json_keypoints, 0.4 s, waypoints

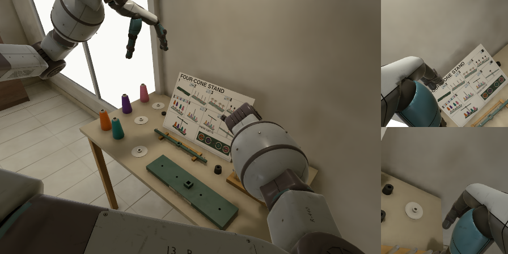R 783 -192 183, 6 -15 -99, 98 -16 8, 32, tips 22 17 153, 23 85 155, 8 54 93. L 599 272 481, 0 0 -100, -100 0 0, 119, tips 21 14 152, 30 -130 154, 6 -130 154. Base. Camera 204 -492 789, 49 62 -61, 79 -61 1
{"right": {"points": [775.7, -173.8, 301.2, 757.5, -188.0, 180.7, 808.3, -196.0, 185.0], "thumb": [21.7, 17.4, 153.2], "index": [23.0, 84.8, 154.5], "middle": [8.1, 54.2, 93.4]}, "left": {"points": [599.1, 271.6, 601.5, 529.3, 271.6, 481.6, 668.3, 271.7, 481.3], "thumb": [21.4, 13.5, 151.9], "index": [29.9, -129.6, 153.6], "middle": [5.8, -130.1, 154.5]}, "base": [0.0, 0.0, 0.000]}

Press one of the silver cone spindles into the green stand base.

{"right": {"points": [769.6, -193.2, 259.3, 757.9, -209.3, 139.2, 797.5, -216.0, 143.0], "thumb": [21.5, 25.1, 153.2], "index": [23.0, 81.0, 154.6], "middle": [8.2, 54.2, 92.4]}, "left": {"points": [599.0, 271.5, 600.9, 529.1, 271.5, 481.1, 668.1, 271.6, 480.6]}, "base": [0.2, -0.2, 0.000]}
